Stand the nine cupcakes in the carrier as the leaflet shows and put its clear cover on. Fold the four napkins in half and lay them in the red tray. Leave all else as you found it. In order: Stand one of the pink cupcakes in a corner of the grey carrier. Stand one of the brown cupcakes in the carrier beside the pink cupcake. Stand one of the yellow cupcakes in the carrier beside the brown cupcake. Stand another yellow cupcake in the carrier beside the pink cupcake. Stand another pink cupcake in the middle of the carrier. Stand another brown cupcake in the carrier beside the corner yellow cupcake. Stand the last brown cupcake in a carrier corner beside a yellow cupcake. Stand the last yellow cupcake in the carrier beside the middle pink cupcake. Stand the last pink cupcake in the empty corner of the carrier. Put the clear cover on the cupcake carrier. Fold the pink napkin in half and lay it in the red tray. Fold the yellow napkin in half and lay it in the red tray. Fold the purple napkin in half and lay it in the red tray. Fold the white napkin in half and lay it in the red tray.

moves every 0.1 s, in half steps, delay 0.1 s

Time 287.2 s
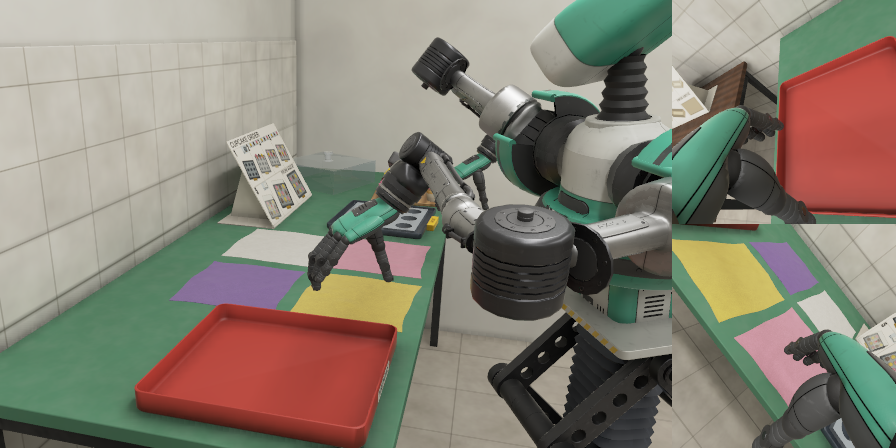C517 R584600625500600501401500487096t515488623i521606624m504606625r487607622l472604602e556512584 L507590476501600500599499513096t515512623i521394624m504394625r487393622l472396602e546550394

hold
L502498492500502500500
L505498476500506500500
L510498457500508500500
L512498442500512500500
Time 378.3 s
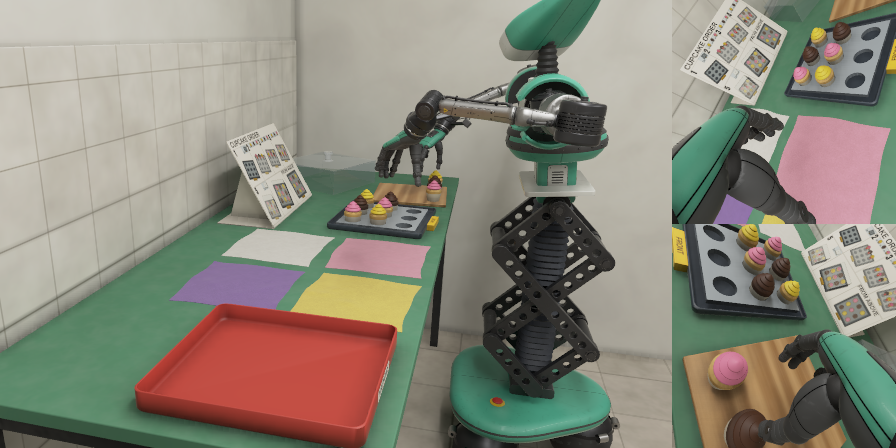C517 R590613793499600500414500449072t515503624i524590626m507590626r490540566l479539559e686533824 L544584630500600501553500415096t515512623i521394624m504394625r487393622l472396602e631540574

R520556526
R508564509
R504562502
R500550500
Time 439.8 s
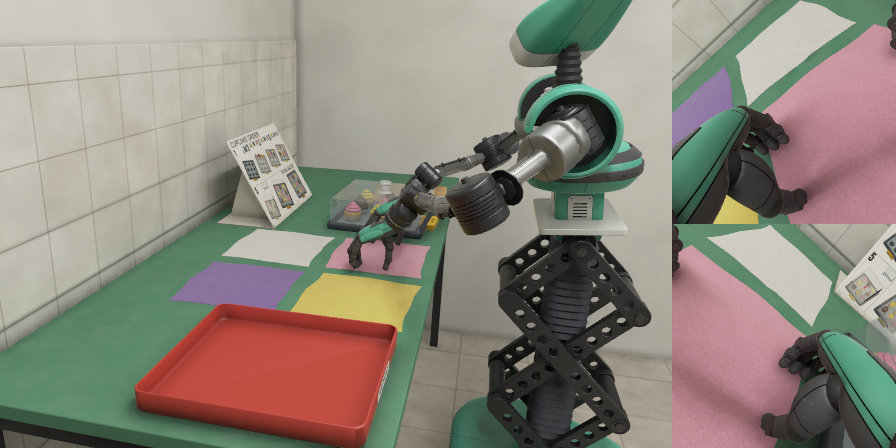C517 R539639664496600494401497516057t514511624i521583625m504583625r488584622l473585609e627585724 L526640617500600507594503467056t515489624i521418626m504417625r488416622l472414609e567571523

R501520502
L500510500
hold
Rt502500501
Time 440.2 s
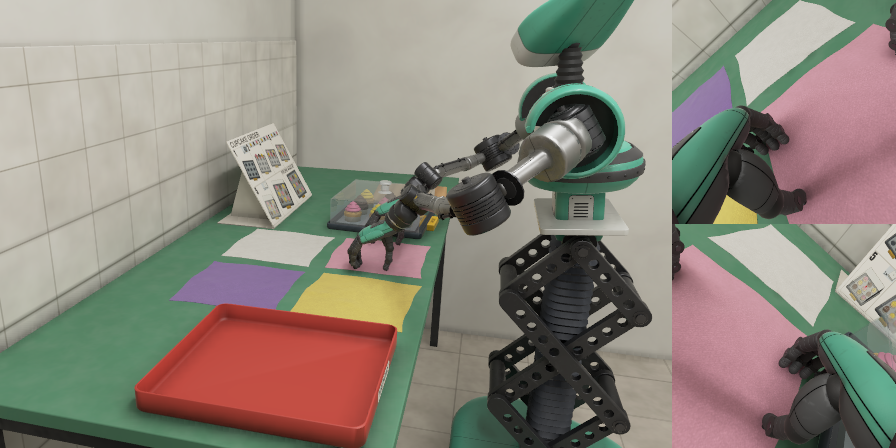C517 R539639664496600494401497516057t514511624i521583625m504583625r488584622l473585609e626585724 L526640617500600507594502466056t514489624i521418626m504417625r488416622l472414609e567571523

Lt501501500
R501516502500502500500
R501512502t503500501 L497508499500500500500
R501508502500500500500 L497506499499500498500
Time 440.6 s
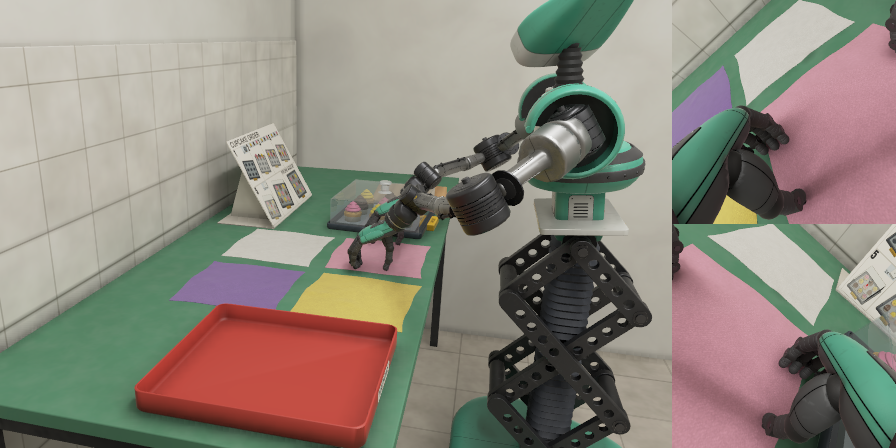C517 R539639664497600493401499517057t514511624i521583625m504583625r488584622l473585609e626585724 L526640617500600507594502466056t514489624i521418626m504417625r488416622l472414609e567572523

R501504502502500499500t503499501 L499502498
L499502498499500498500t501501501m500499500
R500504500500500500500m500499500
hold
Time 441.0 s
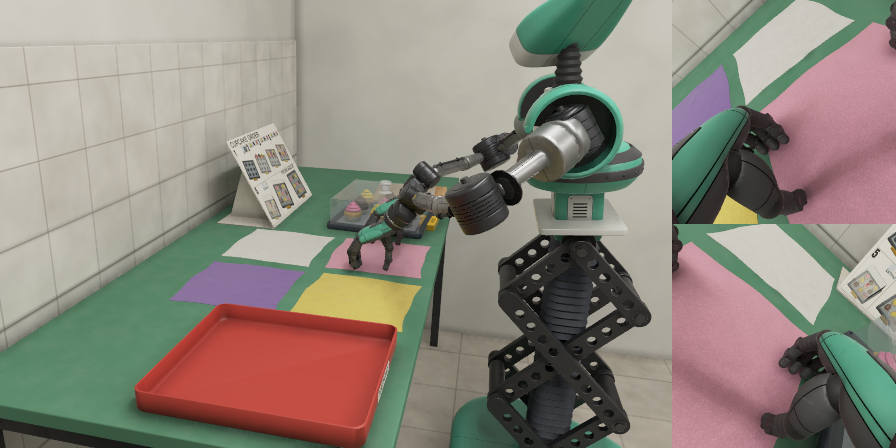C517 R539639664498600494401499517057t515511625i521583625m504583625r488584622l473585609e626585723 L526640617502600507594501466057t515489624i521418626m504418625r488416622l472414609e567571524

Rt501501500i500498500r500495500l500496500 Lt501501500
Rt500506499i500496500m500498500r500494500l500494500
Rt500512499i500493500m500497500 Lt500499500i500502500m500502501r500503500l500503500
Rt501522496i499489499m500493499r500496500l500497500 Lt500496499m500501500r500506500l500506500
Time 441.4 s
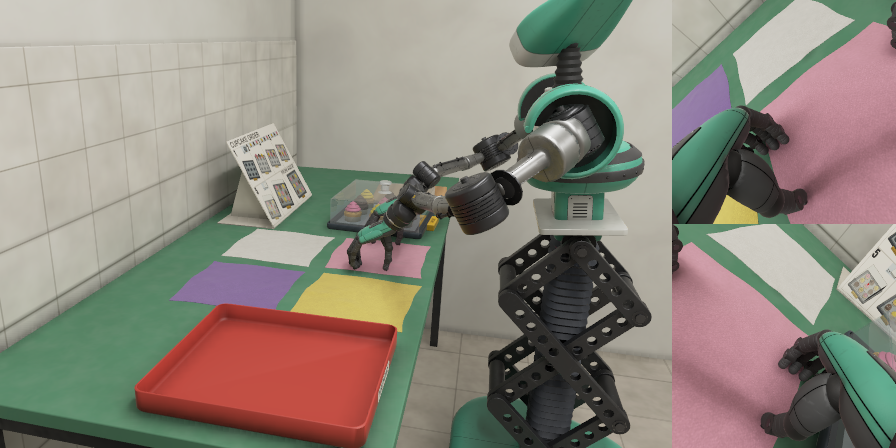C517 R539639664498600494401499516052t515514625i521579625m504583625r488579622l473580609e626585724 L526640617502600507594501466057t515489625i521418626m504417625r488417622l472415609e567571524

Rt501524495i499487498m500490499r500495500l500496500 Lt501484498i500508499m500504499l500506500
Rt501514497m500490499r500493500l500494500 Lt502473495i500513498m500508499r500505500l500504500
Rt500502500i500495500m500491500r500492500l500492500 Li500513498m500509499r500504500l500504500
Rt500495502i501499501r500493500l500493500 Lt500488498i500509499m500509500r500507500l500506500
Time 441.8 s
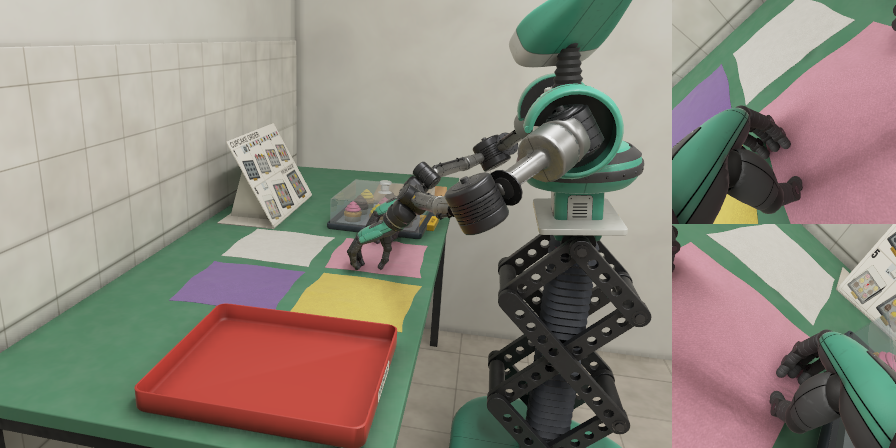C517 R539639664498600494401499516022t516535621i520567624m504576624r488573622l473575609e626585724 L526640617502600507594501466031t516471622i521428624m504421624r488423622l472421609e567571523

Rt499493502i501503501m500497500r500498500l500498500 Lt498516503i500493501m500501501r500499500l500499500
Rt499489502i500507501m500501500r500505500l500505500
Rt499487502i500509501m500503501r500509500l500508500 Lm499498501r500496500
Rm500503501l500507500 Ll500499500
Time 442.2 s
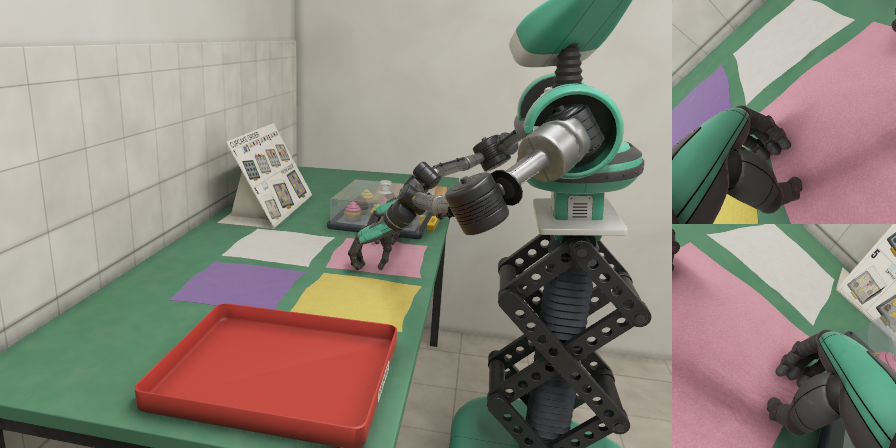C517 R539639664498600494401499516034t515524623i521573625m504574625r488573622l472575609e626585724 L526640617502600507594501466041t515480624i521424625m504425625r488423622l472421609e567571523

Rt500491501i500504500m500503501 Lt500504500m499498501
R500500500500500500500t500492501m500503501 L500500500m500498501
Rt500492501m500504501 Lt500502501
Lm500497501
